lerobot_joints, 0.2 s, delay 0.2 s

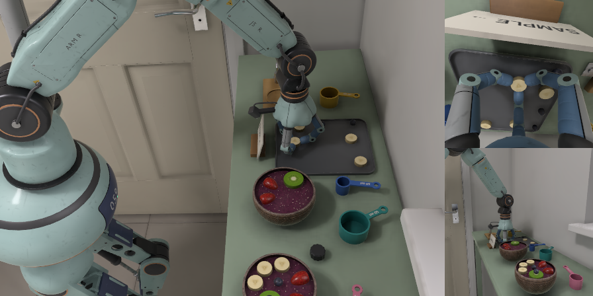R joints -7 38 95 -1 38 -52, 515 63 863, 1 0 -100, 50 87 1, 22, tips 0 -19 132, 16 9 132, -17 9 132. Torso joints 281. Camera 389 -707 1641, -4 71 -70, 99 -5 -11
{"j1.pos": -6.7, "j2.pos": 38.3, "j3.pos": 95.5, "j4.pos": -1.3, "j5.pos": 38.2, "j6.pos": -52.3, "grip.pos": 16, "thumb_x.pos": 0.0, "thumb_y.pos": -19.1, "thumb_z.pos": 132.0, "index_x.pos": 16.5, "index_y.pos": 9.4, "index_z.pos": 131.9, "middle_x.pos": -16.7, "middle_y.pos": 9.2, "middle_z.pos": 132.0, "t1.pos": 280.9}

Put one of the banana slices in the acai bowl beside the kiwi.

{"j1.pos": -4.9, "j2.pos": 31.6, "j3.pos": 98.1, "j4.pos": -2.1, "j5.pos": 40.6, "j6.pos": -59.6, "grip.pos": 5, "thumb_x.pos": 0.0, "thumb_y.pos": -17.6, "thumb_z.pos": 131.4, "index_x.pos": 13.2, "index_y.pos": 7.9, "index_z.pos": 130.5, "middle_x.pos": -13.4, "middle_y.pos": 7.6, "middle_z.pos": 130.6, "t1.pos": 280.9}
